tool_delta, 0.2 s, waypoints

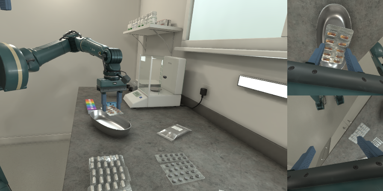R -297 -62 315, 0 100 0, 46 0 89, 110. L -115 247 693, 1 100 0, -83 1 -56, 53. Camera 350, 2 26 97, 100 -8 0

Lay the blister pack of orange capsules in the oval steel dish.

R500500500 L483501498500499485498
